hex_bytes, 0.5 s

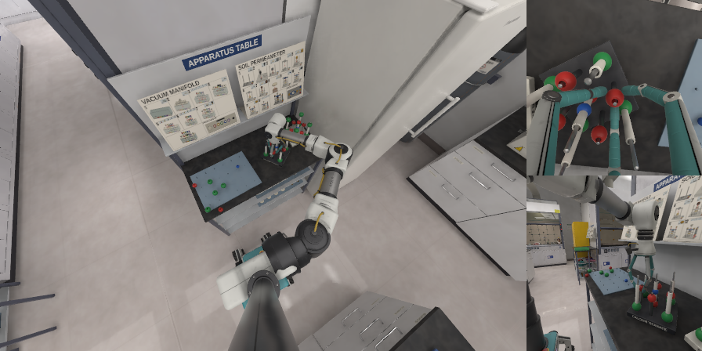R 66 1014 670, -2 100 0, -99 -2 -16, 26, tips 0 -20 199, 17 10 200, -17 10 199. Base. Camera 1109, 0 90 44, 100 0 0

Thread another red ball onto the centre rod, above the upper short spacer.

80781F500800800800BE980078380086183C7F579C83F802800800800
